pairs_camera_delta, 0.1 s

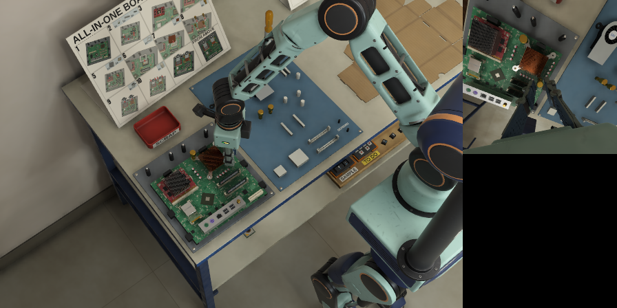R -2 2 1637, 2 46 89, 19 -87 45, 23. Base. Camera 1521, -2 -47 -88

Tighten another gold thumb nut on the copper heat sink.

position x=+0 y=+0 z=+0 rotation rx=-0.2 ry=-0.8 rz=-1.6 | base forward=+0 left=+0 turn_left=+0.0
